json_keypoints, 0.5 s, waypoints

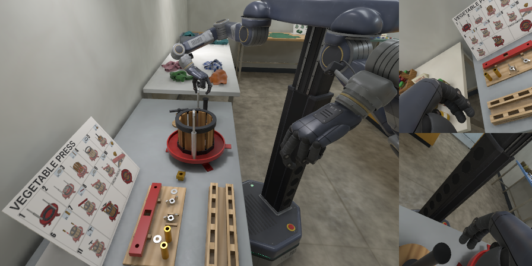R 246 -374 212, -2 11 -99, -68 73 10, 46, tips 15 16 124, 24 77 125, 7 78 125, -10 40 66, -21 39 59. L 397 378 363, 0 0 -100, -97 26 0, 23, tips 15 -28 124, 24 -66 126, 7 -66 125, -10 -40 66, -21 -39 60. Base. Camera 755 598 666, -38 -74 -55, -89 45 1
{"right": {"points": [248.8, -388.0, 331.6, 268.4, -398.3, 209.1, 223.3, -350.2, 215.7], "thumb": [15.0, 16.2, 124.3], "index": [23.7, 77.3, 125.3], "middle": [6.9, 77.5, 124.9], "ring": [-9.8, 40.2, 65.7], "little": [-21.4, 39.0, 59.3]}, "left": {"points": [397.0, 378.4, 482.5, 376.1, 383.7, 362.5, 417.8, 372.6, 362.6], "thumb": [15.3, -28.2, 123.9], "index": [24.3, -66.3, 125.7], "middle": [6.5, -66.2, 125.0], "ring": [-10.0, -40.0, 65.8], "little": [-21.2, -39.4, 59.7]}, "base": [0.0, 0.0, 0.000]}

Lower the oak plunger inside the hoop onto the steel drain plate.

{"right": {"points": [223.2, -387.2, 312.6, 244.4, -398.6, 190.4, 198.1, -351.4, 196.0], "thumb": [15.0, 16.1, 124.3], "index": [24.0, 76.9, 125.1], "middle": [6.9, 77.0, 124.9], "ring": [-9.8, 40.2, 65.6], "little": [-20.7, 39.1, 58.8]}, "left": {"points": [397.2, 378.5, 482.6, 376.3, 383.8, 362.6, 418.2, 372.7, 362.6], "thumb": [15.3, -28.0, 123.9], "middle": [6.6, -66.3, 124.9], "ring": [-10.0, -40.0, 66.0], "little": [-20.9, -39.4, 59.7]}, "base": [-0.1, 0.1, 0.000]}
